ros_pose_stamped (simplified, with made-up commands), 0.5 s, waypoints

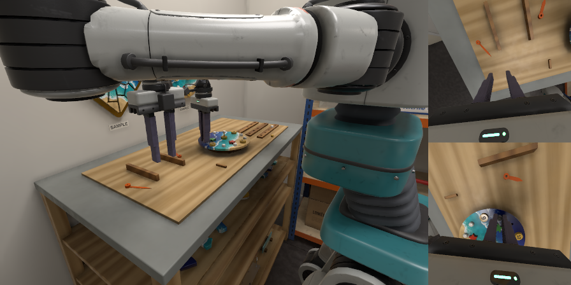R 545 5 61, 0 0 -100, 97 -24 0, 13. L 419 285 121, 0 0 -100, -2 -100 0, 37. Base. Camera -15 566 334, 63 -69 -35, -75 -67 -2
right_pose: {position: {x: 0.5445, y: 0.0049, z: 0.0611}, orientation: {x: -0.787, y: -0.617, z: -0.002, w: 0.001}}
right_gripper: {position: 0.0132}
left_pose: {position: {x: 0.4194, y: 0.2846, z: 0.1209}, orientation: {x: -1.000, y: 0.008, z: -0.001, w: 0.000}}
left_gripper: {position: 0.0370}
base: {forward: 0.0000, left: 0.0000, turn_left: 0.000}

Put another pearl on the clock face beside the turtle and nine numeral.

right_pose: {position: {x: 0.5448, y: 0.0039, z: 0.0571}, orientation: {x: -0.787, y: -0.617, z: -0.002, w: 0.001}}
right_gripper: {position: 0.0232}
left_pose: {position: {x: 0.4194, y: 0.2846, z: 0.1208}, orientation: {x: -1.000, y: 0.008, z: -0.001, w: 0.000}}
base: {forward: 0.0000, left: -0.0001, turn_left: 0.000}
